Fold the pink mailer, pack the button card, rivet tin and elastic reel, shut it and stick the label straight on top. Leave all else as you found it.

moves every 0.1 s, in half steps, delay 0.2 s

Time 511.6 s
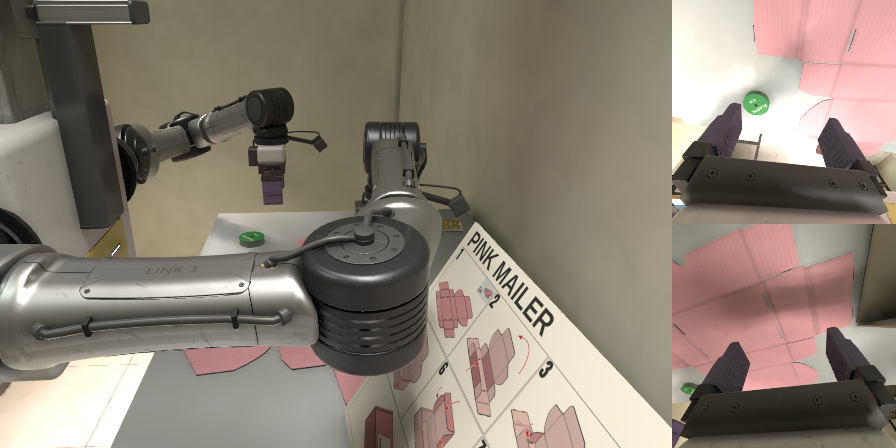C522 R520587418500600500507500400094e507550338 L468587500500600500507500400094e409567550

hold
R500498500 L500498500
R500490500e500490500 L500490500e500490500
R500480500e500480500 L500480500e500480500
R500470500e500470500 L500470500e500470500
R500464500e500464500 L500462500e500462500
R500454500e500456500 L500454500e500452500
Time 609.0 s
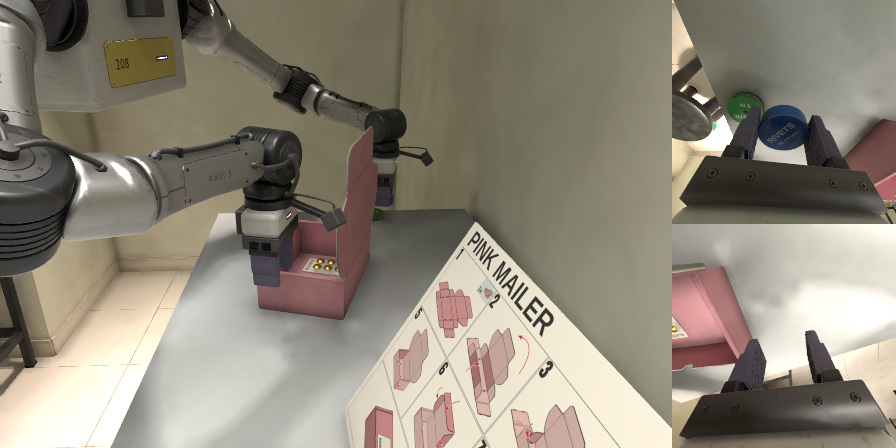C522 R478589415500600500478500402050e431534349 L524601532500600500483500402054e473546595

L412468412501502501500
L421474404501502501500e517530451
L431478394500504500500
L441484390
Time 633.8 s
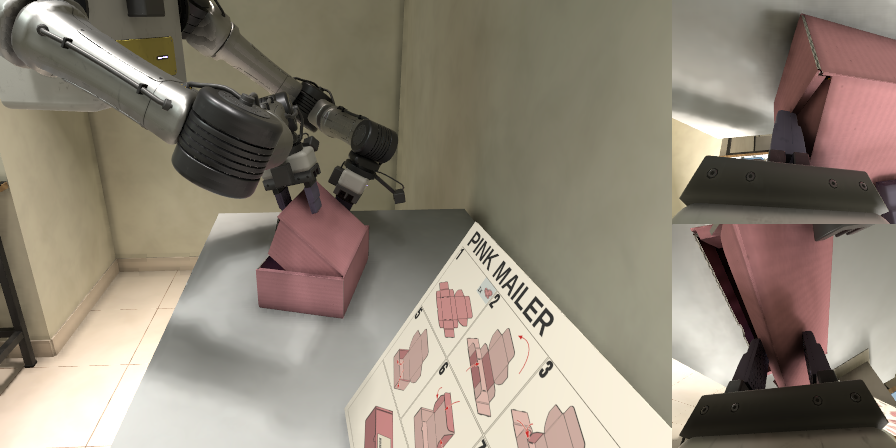C522 R486584467527596494593472477044e471532389 L500599496456590493484485403000e484552572

R492522500494500481500e502508511
R483538502490500466500
R480544502490500460500
R483542502490500463515
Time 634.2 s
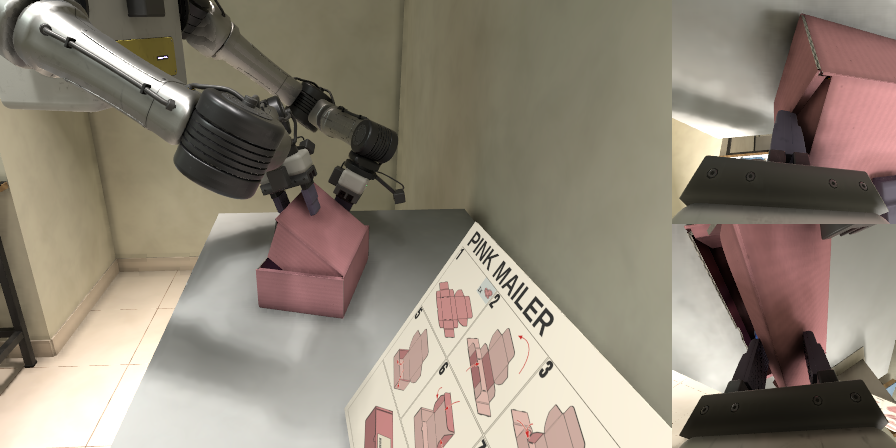C522 R484587468540591490589459479045e471534391 L500599496456590493484485403000e484553572

R489534500492500471500
R492526500495500483500
R489518500501500513500
R484512501509500541500
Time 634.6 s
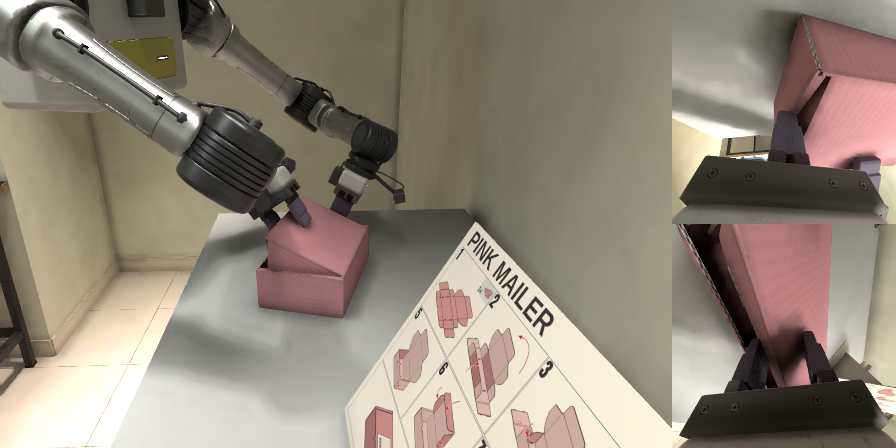C522 R482594468558580486578440481049e470540396 L500599496456590493484485403000e484552572

R484510501514500558500e495488469
R480512502515500566500
R483514502513500561500
R487518501512500551500
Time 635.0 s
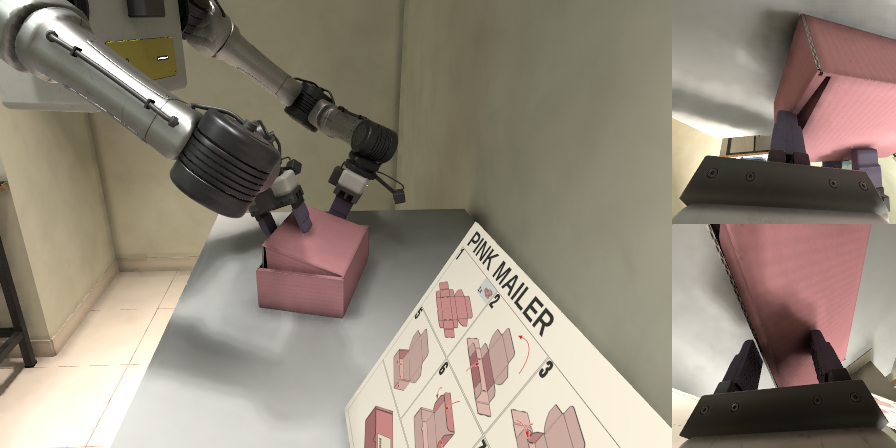C522 R479596469526596493594473478060e468539391 L500599496456590493484485403000e484553572

R492522500507500534500
R493522498504500519500
R494520500
R494518500
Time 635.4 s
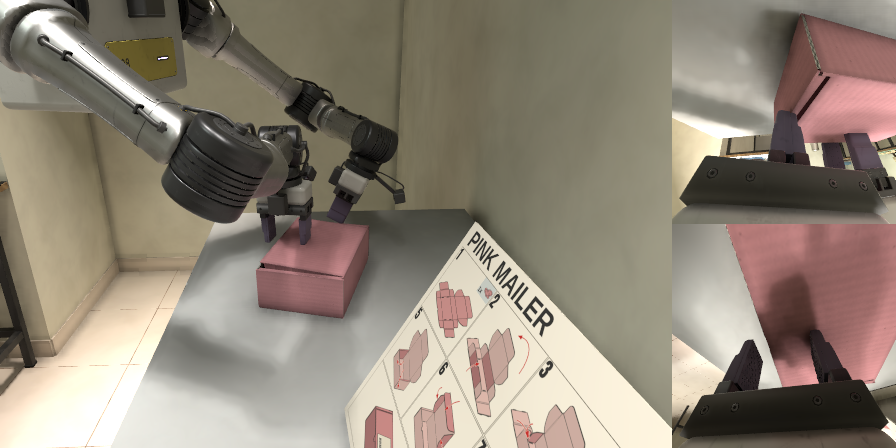C522 R478600469501600500597499477060e467540389 L500599496456590493484485403000e484553572

hold
hold
hold
R494504500 L490510501
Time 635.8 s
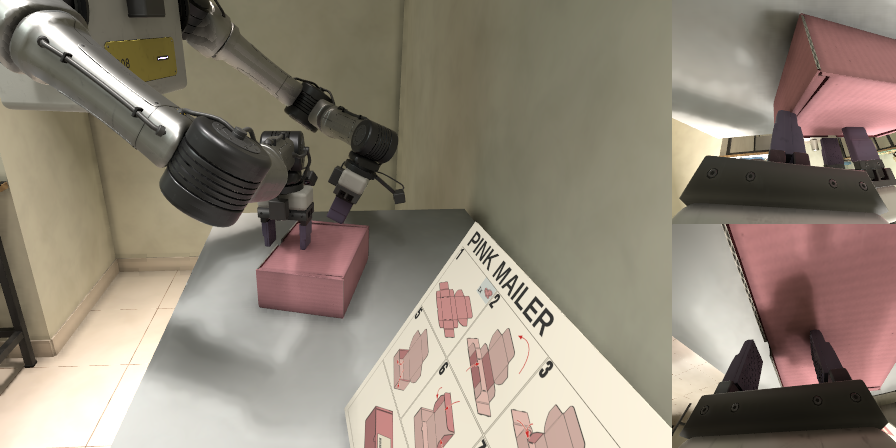C522 R478601469501600500597499477060e466541389 L500599496456590493484485403000e484553572

R494492500e500484500 L490498501e500486497
R494474500e500466500 L490480501e499468499
R497454500e500454500 L494460500e499456499
R503444500e501452499 L503446500e503452500
R503452500e501454499 L503450500e503454500
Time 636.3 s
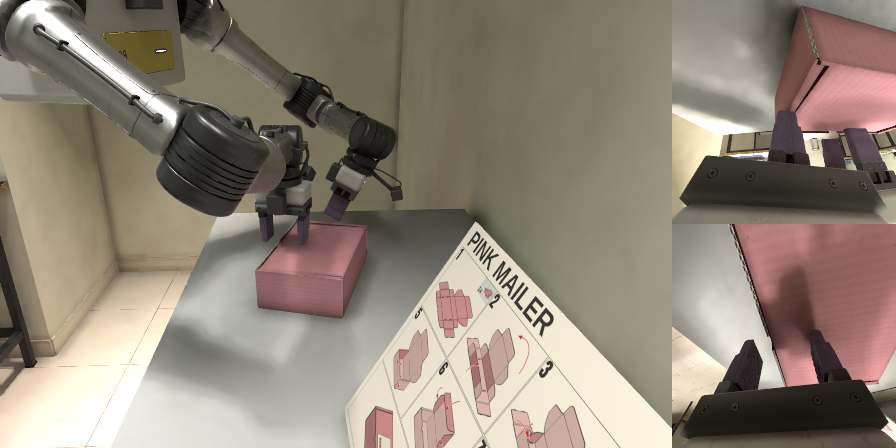C522 R477595469500600500597500477060e466535389 L499594496456589494484485402000e483547572

R500460500e500458500 L500458500e501458499
R497462500e499460501 L497462500e499460499
R500460500e499458501 L500460500e499458499
R503466500e499460501 L503466500e497458497
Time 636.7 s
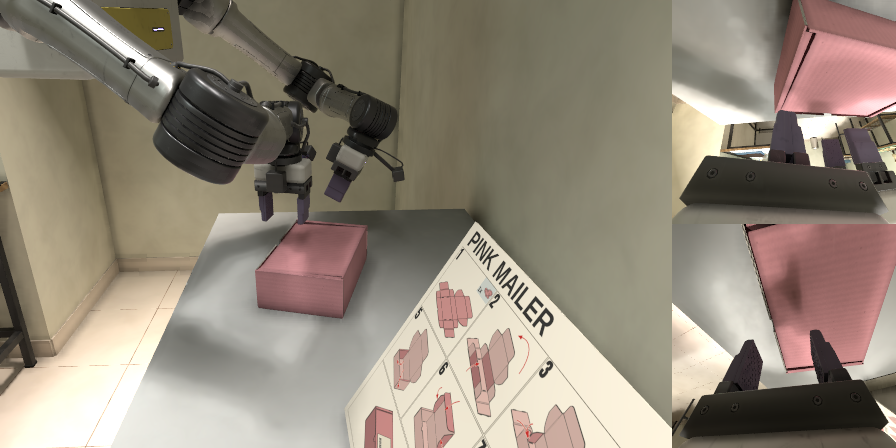C522 R477586469500600500597500477060e467525389 L499584496456589494484486402000e484538572

R500482500e497474503 L500482500e497472497
L497496500
hold
hold
